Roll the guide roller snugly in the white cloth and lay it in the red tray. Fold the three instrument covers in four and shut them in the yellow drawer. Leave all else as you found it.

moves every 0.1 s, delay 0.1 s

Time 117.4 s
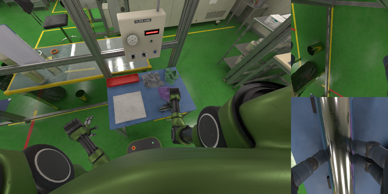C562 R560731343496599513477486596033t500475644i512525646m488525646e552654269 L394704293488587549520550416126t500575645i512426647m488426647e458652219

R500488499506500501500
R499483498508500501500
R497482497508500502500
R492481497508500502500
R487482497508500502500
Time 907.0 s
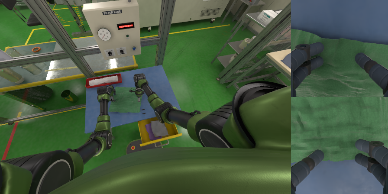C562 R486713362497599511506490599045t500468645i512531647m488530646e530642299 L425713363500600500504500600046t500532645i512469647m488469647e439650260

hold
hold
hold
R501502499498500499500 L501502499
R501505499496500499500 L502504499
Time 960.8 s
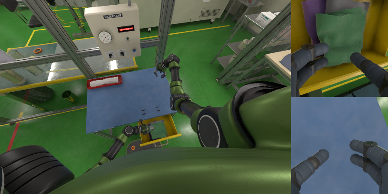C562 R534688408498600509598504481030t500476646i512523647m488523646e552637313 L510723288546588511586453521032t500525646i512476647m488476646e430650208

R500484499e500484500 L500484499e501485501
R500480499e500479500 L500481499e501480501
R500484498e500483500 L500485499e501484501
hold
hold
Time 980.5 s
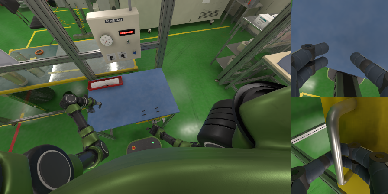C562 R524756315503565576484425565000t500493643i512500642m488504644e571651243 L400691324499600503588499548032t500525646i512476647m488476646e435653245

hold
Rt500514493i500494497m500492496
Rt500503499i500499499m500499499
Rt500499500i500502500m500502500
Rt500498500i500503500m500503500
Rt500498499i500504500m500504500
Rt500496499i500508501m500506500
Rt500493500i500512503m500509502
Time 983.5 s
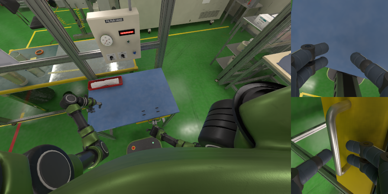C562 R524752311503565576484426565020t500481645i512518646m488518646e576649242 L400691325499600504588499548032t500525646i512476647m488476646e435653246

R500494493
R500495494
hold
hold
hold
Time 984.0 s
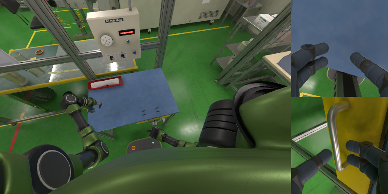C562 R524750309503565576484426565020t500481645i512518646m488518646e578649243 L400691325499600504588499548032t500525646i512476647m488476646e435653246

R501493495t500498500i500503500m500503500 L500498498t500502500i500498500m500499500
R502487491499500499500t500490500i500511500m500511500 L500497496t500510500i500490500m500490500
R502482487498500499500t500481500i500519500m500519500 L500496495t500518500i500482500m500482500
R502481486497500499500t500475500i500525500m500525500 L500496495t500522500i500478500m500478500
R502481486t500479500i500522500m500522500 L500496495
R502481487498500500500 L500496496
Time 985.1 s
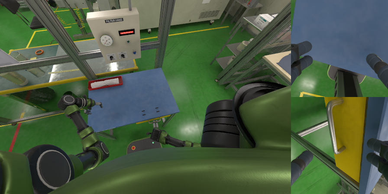C562 R525736300505570571483430570080t500451646i512548646m488548646e590645243 L400688322499600504588499548079t500549646i512452647m488453647e435653245

R500478491495504499500 L500497495
R500478493495505499500 L500497495
R499477494495506499500 L500497495
R499477494495506499500 L500496495
R499477494495506499500 L500496495
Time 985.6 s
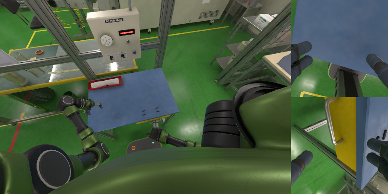C562 R525728297510575566487435575080t500451646i512548646m488548646e591644242 L399687320499600504588499548079t500549646i512452647m488453647e436653244

R499478494495505499500 L500496495
R499478494495505499500 L500497495
R499477494494505499500 L500497494
R499478494495506499500 L500497495
R499485496496504500500 L500498496
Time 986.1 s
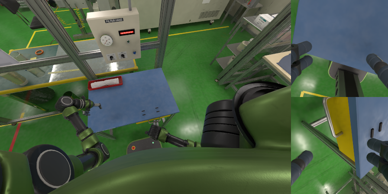C562 R525717294516580558493442581080t500451646i512548646m488548646e590644241 L399686318499600504588499548079t500549646i512452647m488453647e436653243

hold
R500497499
hold
hold
R501500499
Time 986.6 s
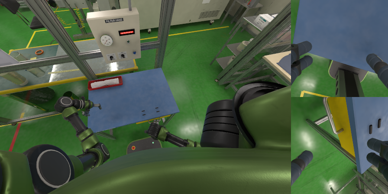C562 R524716294517581556494444583080t500451646i512548646m488548646e590644240 L399686318499600504588499548079t500549646i512452647m488453647e436653243

hold
hold
R501501499
hold
hold
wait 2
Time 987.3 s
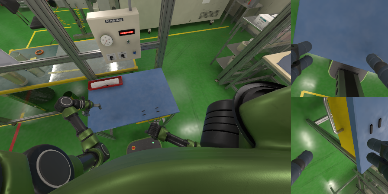C562 R525716294517581556494444583080t500451646i512548646m488548646e590644240 L399686318499600504588499548079t500549646i512452647m488453647e436653243

hold
hold
hold
hold
hold
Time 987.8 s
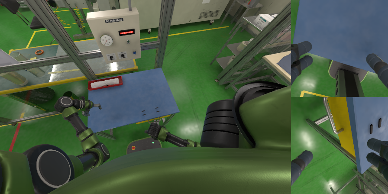C562 R525716294517581556494444583080t500451646i512548646m488548646e590644240 L399686318499600504588499548079t500549646i512452647m488453647e436653243

done
